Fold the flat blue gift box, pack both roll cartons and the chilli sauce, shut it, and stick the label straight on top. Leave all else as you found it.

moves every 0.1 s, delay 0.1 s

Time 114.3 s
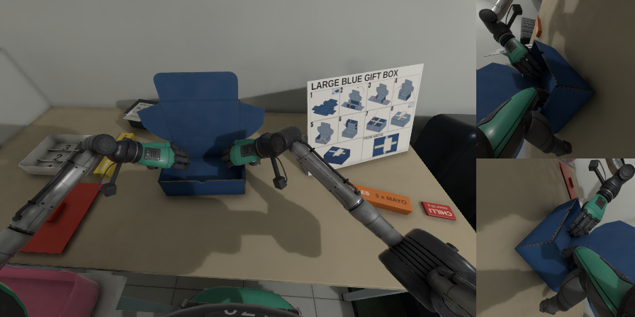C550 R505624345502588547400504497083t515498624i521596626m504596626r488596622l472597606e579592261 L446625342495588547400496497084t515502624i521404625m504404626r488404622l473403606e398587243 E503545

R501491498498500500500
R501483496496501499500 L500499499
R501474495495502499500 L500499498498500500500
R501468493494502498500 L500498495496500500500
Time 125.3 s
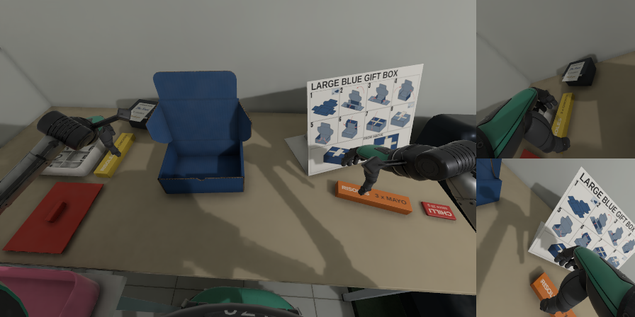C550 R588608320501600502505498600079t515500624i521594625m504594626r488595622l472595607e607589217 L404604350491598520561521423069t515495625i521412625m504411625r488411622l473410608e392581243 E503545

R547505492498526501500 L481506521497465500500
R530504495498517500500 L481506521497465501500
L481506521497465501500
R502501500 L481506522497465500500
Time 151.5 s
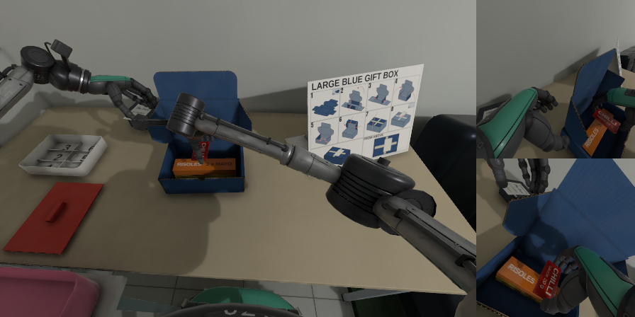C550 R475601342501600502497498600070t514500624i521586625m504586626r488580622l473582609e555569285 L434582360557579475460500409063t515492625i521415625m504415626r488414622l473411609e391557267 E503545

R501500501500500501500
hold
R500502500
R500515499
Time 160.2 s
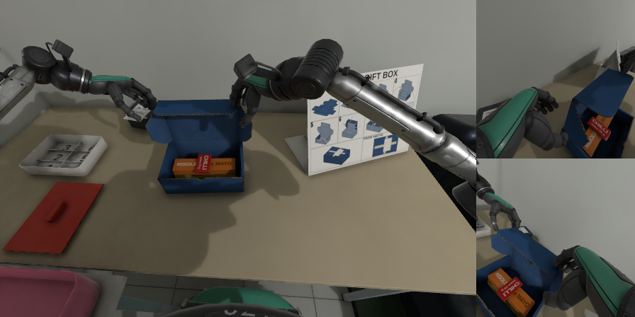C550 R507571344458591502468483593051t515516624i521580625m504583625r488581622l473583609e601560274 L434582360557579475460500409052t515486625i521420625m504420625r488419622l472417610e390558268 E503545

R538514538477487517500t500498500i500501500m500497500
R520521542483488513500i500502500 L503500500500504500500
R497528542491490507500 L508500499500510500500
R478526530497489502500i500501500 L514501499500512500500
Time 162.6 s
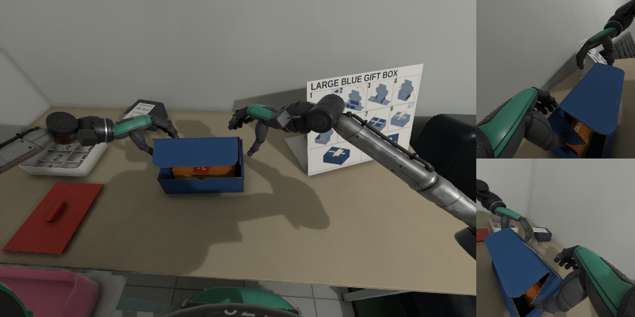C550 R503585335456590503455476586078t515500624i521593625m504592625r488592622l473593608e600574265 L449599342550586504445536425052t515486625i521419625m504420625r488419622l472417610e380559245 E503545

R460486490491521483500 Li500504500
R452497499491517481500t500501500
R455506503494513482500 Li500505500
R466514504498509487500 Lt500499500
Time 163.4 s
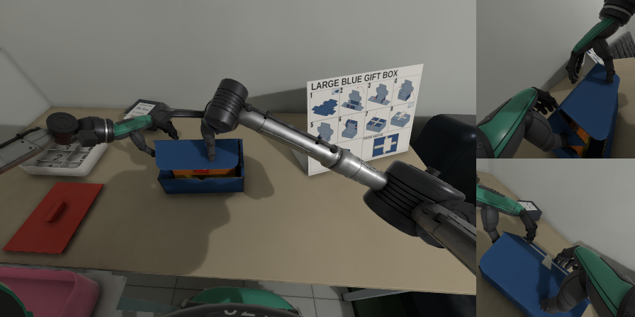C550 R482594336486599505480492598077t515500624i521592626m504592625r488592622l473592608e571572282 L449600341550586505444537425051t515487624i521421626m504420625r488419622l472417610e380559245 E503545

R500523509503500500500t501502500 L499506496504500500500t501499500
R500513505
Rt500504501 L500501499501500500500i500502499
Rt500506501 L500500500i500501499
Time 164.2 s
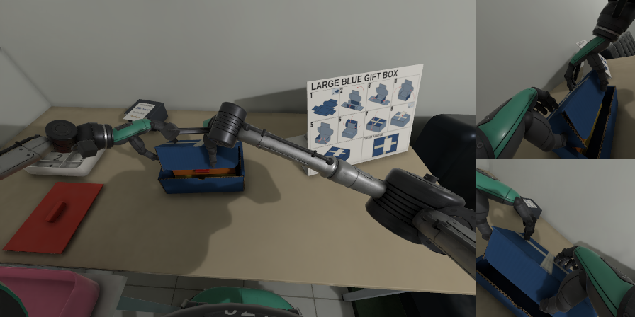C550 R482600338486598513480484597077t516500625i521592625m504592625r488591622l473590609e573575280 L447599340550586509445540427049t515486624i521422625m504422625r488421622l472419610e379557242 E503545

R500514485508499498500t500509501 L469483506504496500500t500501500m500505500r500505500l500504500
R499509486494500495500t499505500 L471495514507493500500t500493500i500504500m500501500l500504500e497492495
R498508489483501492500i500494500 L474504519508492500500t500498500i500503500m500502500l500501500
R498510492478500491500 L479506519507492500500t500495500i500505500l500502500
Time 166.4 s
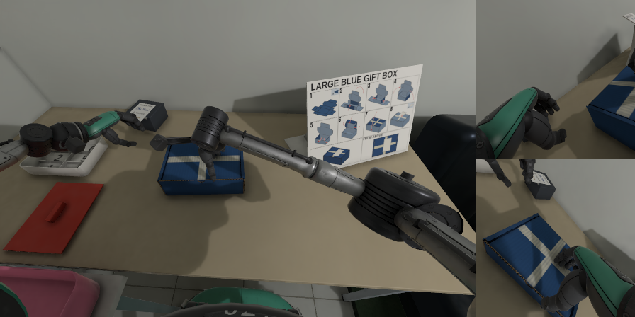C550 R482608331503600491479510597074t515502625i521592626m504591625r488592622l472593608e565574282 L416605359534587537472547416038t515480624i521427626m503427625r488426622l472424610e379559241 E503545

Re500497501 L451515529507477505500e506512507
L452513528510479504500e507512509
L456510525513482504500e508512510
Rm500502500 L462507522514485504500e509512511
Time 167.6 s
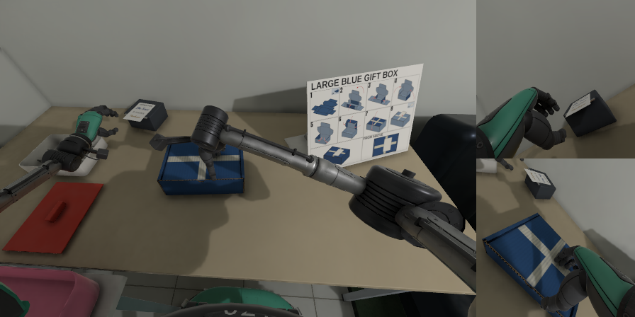C550 R482608331503599491479510597075t515502625i522593625m504591625r488592622l472593608e565573283 L389611383511560580494580441038t515480624i521427626m503427625r488426622l472424610e391572255 E503545

Ri499499501 L515505501502509501500e507503508
Rm500503501 L513506500501507500500
L508504499500505500500
L505503500
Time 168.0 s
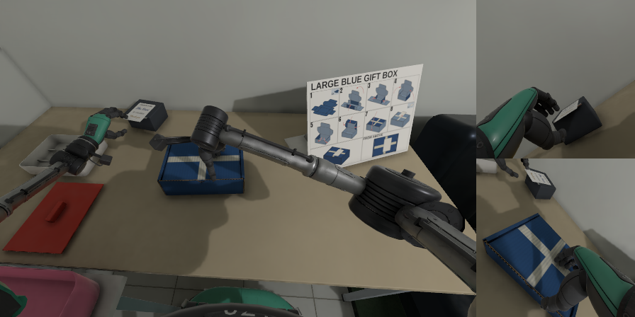C550 R482608331503599490479510597075t515502625i521593625m504591625r488592622l472593608e565573283 L396614384519557580486582444038t515480624i521427626m503427625r488426622l472424610e393574257 E503545

Ri499498501
hold
Ri499498500
hold
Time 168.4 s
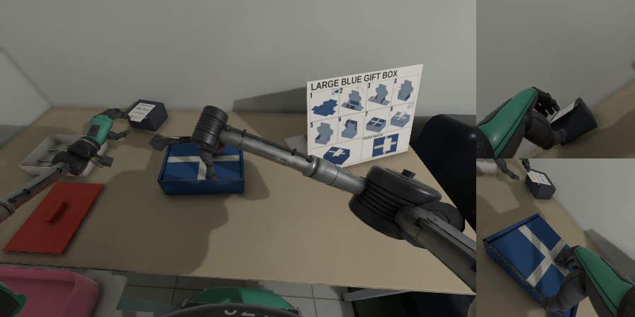C550 R482608331503600491479510597075t515502625i521593626m504592626r488592622l472593608e565573283 L397614383520558579485582444038t515480624i521427626m503427625r488426622l472424610e393574258 E503545

L501500505t500496500i500506500m501505500r500505500l500504500
Ri500498500 L504501514
Ri500498500 L506501521t500496500i500506500m500505500r500505500l500504500
L506501522500500499500t500496500i500506500m500505500r500505500l500505500
L504500517i500506500m500505500r500505500l500505500
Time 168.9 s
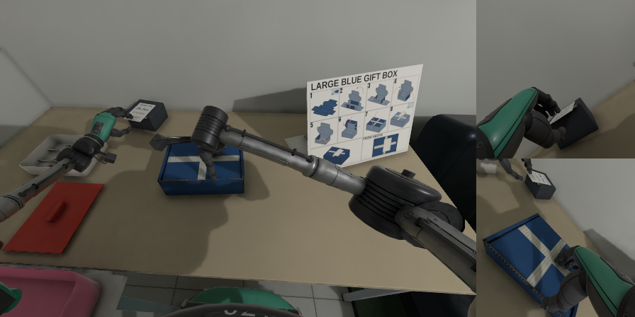C550 R482608331503599491479510597074t515502625i521591625m504592625r488592622l472593608e565573283 L398615389521557579486582444028t515476624i521434626m504432625r488431622l472428610e398574265 E503545

Rm500503501 L503500510500500500500t500497500i500507500m500505500r500505500l500505500
L501500504t500496500i500507499m500505500r500505500l500506500
Lt500496500i500507499m500505500r500505500l500506500
Lt500496500i500506500m500505500r500505500l500506500
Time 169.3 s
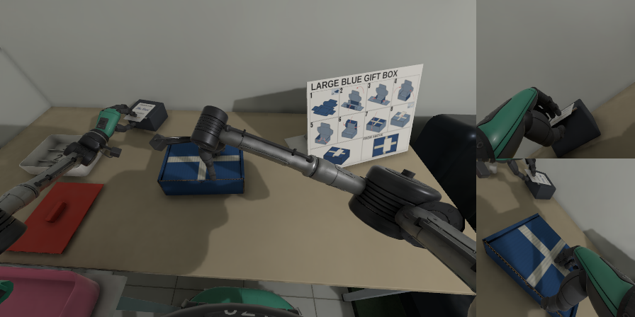C550 R482608331503599491479510597074t515502625i521591625m504592625r488592622l472593608e565573283 L399614393521557579486582444017t515472624i521442625m504438625r488438622l472435610e400574268 E503545

Ri500501500 Lt500496500i500504500m500505500r500505500l500506500
Lt500496500i500505500m500505500r500505500l500506500
Lt500496500m500505500r500505500l500506500
Lt500496500i500501500m500505500r500505500l500505500
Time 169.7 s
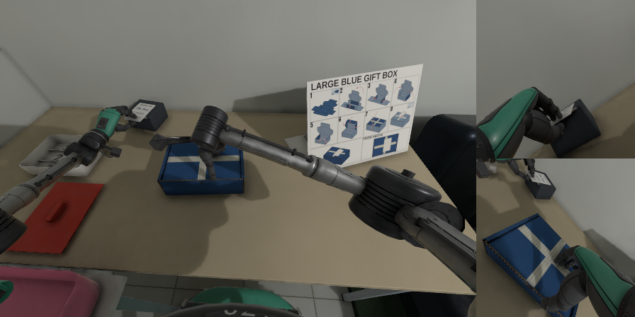C550 R482608331504599491479510597074t515502625i521591625m504592625r488592622l472593608e565573283 L399614393521557579486582445007t515467624i521447626m504444626r488444622l472443610e400574268 E503545

Ri501501500 Lt500495500m500505499r500505500
L500501501t500495500m500501499
Ri500501500 Lt500494499m500501499
Li500504499m500503499r500504500l500504500
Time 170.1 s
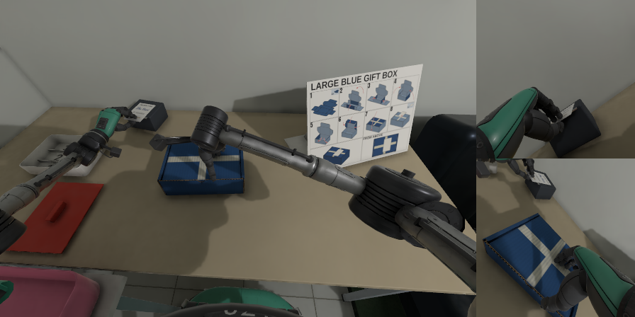C550 R482608331504599491479510597075t515502625i521592625m504592625r488592622l472593608e565573283 L399614393521557579486582445004t515465625i521447626m504446626r488449622l472447610e400574268 E503545

Rm499503500 Lt500492497i500506498m500504499
Lr500502499
Lt501491497m500504498r501503499
Lt501490498
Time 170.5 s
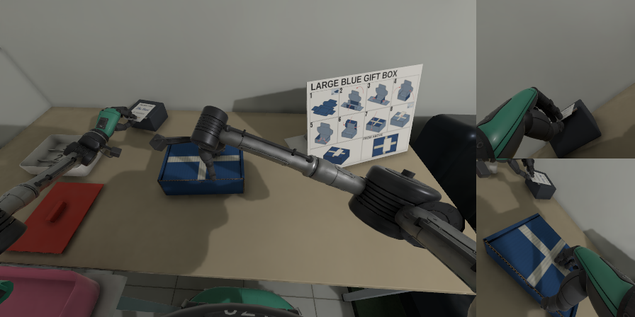C550 R482608331503599491479510597075t515502625i521592625m504593625r488592622l472593608e565573283 L399614393521557580486582445002t515465624i521449625m504447626r487450622l472450610e400574268 E503545

Ri500499500m499502501 Lt501489497i499505498
Lt501488496
Lt501487496i499506498m501505498r500503498
R501502501i501499500m500502501 L500500501
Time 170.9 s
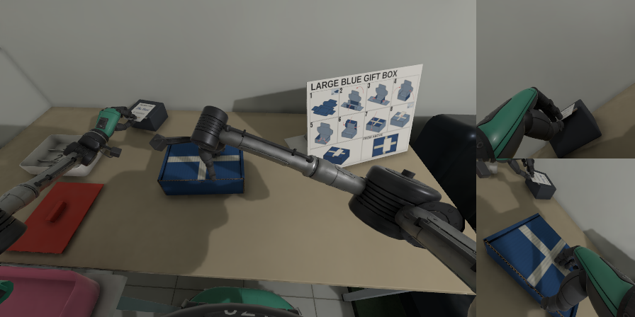C550 R482608331503599491479510597075t515502625i521592625m504592625r488592622l472593608e565573283 L399614393521557580486582445001t515464624i521449625m504447626r488450622l472451610e400574268 E503545

R500496501e495503493 L500494501t501486495i500507498r500504498e503495500
R500487500e491499487 L500485501500500500500t501485495i500508497m500505498e506487501
R500476500500500500500i500501500m500500499e490492485 L500476501e508479501
R500471499m500498499e490488487 L500471499t501485494i499509496m500504498r501504498e505476499
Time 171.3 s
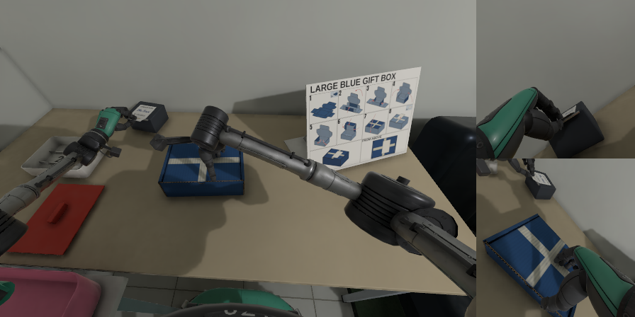C549 R482609332504599490479511597075t515502625i522591625m504594626r488592622l472593608e562577280 L399614394521557580485582445000t516461624i521450625m504449625r487452621l472451610e402573269 E503545

R500473499e491486488 L500473498t501486495r501501500e504476499
R500476499e492484490 L500476499m501505498e505477501
R500480500e494484491 L500480500i499510496e508478503
R500480501e493484490 L501480501e507478503
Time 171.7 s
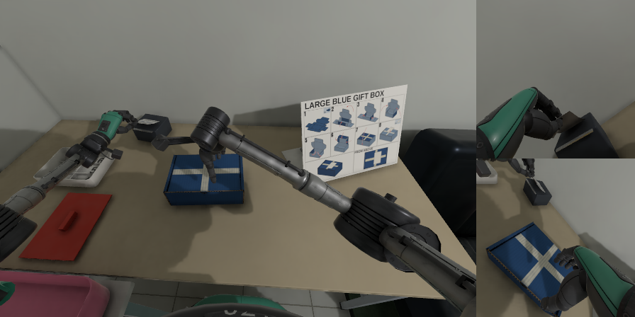C547 R482608335504599490479511597075t515502625i521592625m504592625r488592622l472593608e559581279 L399613397521557580486582445000t515460624i521450625m504449625r488454621l472451610e404574273 E503545

R500480500e492485490 L501480500e507477503
R500480499500500500500e492486489 L500481500e508477504
R500485499e492488488 L500486499e512478507
Re492494488 L500493499499500500500e513484509
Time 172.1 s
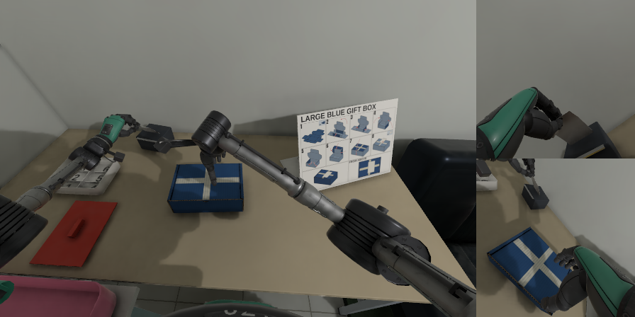C546 R482609337504599490479511597075t515502625i521592625m504592625r488592622l472593608e556585277 L400615400521557580485582445000t515460624i521450625m505449626r488454621l472451610e408575277 E503545

Le508493505
hold
hold
hold
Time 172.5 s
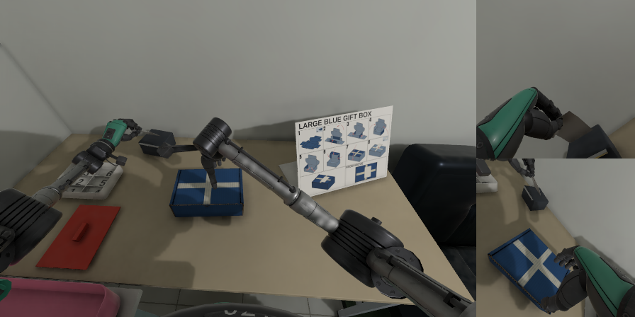C546 R482612338504599490479511597075t515502625i521592625m504592625r488592622l472593608e555588275 L400618400521557579485582444000t515460624i521450625m505449626r488454621l472451610e410576278 E503545

hold
L500499500
Le503503500
hold
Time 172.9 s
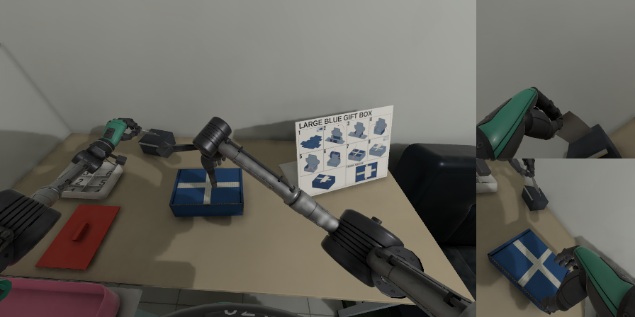C546 R482612338504599490479511597075t515502625i521592625m504592625r488592622l472593608e555588275 L400617400521557579485582444000t515460624i521450625m505449626r488454621l472451610e410576279 E503545

Le506507499
hold
L499500499e507506500
Le507505501
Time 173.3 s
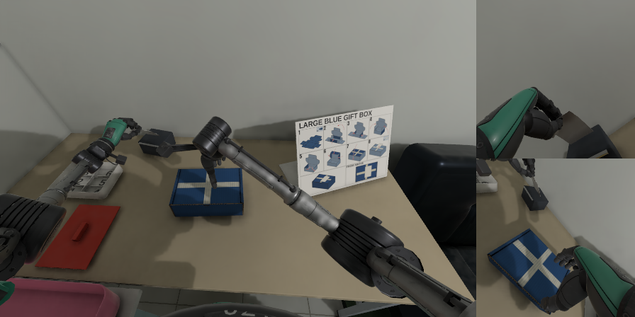C546 R482612338504599490479511597075t515502625i521592625m504592625r488592622l472593608e555588275 L400617400521557579485582444000t515460624i521450625m505449626r488454621l472451610e412578278 E503545

hold
Le507504501
L500500500
Le509503503
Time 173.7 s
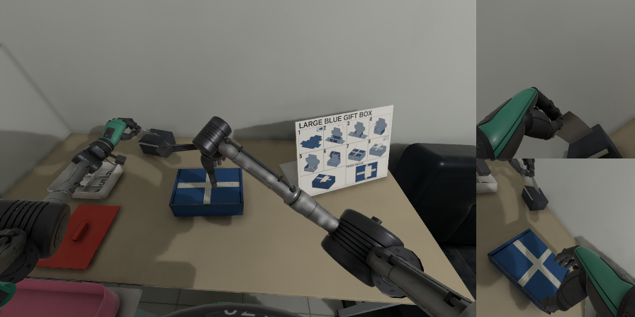C546 R482612338504599490479511597075t515502625i521592625m504592625r488592622l472593608e555588275 L400617400521557579486582445000t515460624i521450625m505449626r488454621l472451610e415580279 E503545

R501500500499498500500 L501499498500499500500
R505503503499493501500 L509499492500498500500
R509505506499489501500 L517497487500497500500
R510506507499487501500 L522496484500497499500e507532464
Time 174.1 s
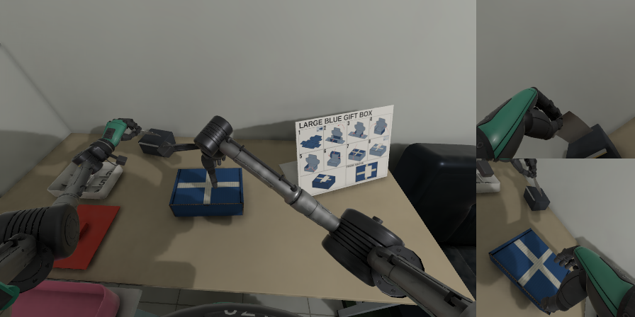C546 R484613339504599489473512595075t515502625i521592625m504592625r488592622l472593608e557588275 L402617398520558579486582444000t515460624i521450625m505449626r488454621l472451610e417589271 E503545

R510506507499487501500 L523495484501497499500
R513508509499484501500 L526496481501496499500
R517512513498477501500 L537494473500495499500
R522515517497470502500 L548493466500494499500
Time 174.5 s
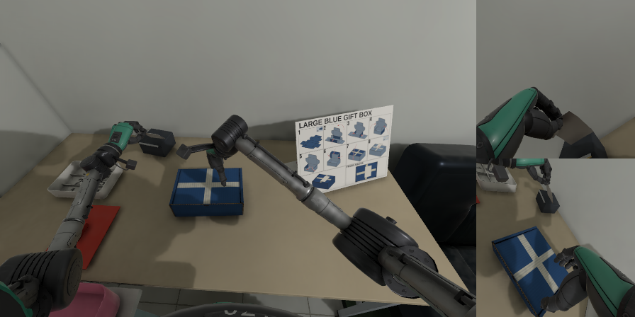C546 R488616342506599489452513587075t515502625i521592625m504592625r488592622l472593608e563587276 L412616391516557580491582443000t515460624i521450625m505449626r488454621l472451610e420599256 E503545

R524516518497467502500 L554492462500493499500t502488496m500506497
R525516518497467503500 L554493462501493498500
R525516518497467503500 L554495463501493498500
R522515516498471503500 L554498464500493498500e509506469
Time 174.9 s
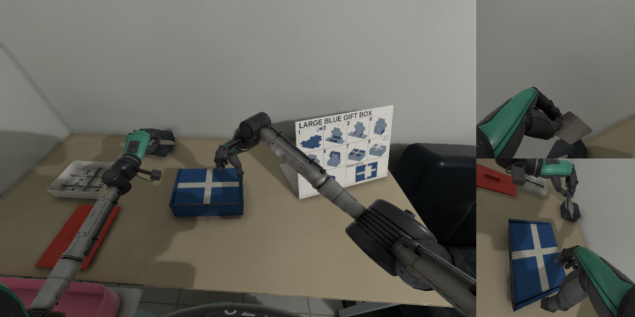C546 R498623350509599488418515556075t515502625i521592625m504592625r488592622l472593608e566582280 L433613375509557582498582443000t516460624i521450625m504450625r488454621l472451610e419604237 E503545

R515510512499479502500 L554500464500493499500e517508471
R509505507499488501500 L553501463500493499500
R504502502500495500500 L554502462500493499500e537510471
L554502463500493499500e529505477
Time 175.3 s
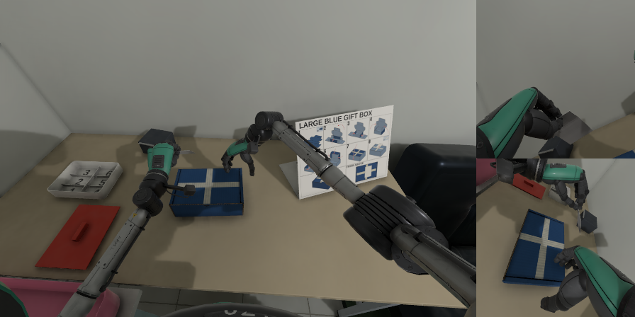C546 R504627354511599488406514532075t515502625i521592625m504592625r488592622l472593608e564578283 L455614360502557582506582443000t516460624i521450625m504450625r488454621l472451610e430607224 E503545

L554503464500493499500e518502485
L545503469500494499500e507501494
L526502483e501500500
L508501496500499500500e499500502
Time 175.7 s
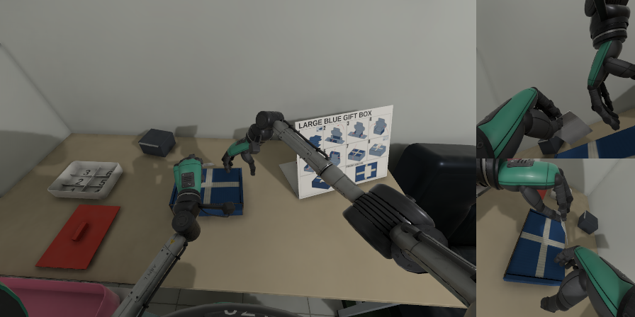C546 R504627354511599489406514532075t515502625i521592625m504592625r488592622l472593608e564578283 L475615346495557582513582444000t516460624i521450625m504450625r488454621l472451610e434608220 E503545

hold
hold
L501512499
L501523497
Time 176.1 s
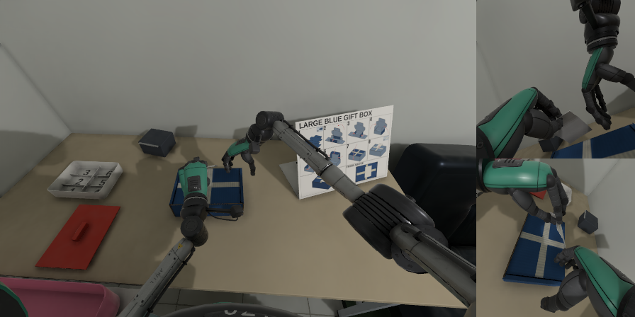C546 R504627354511599489406514532075t515502625i521592625m504592625r488592622l472593608e565578283 L475615346494557582513582444000t516460624i521450625m504450625r488454621l472451610e434608220 E503545

L501527491
L501524485
L501525483
L500524487
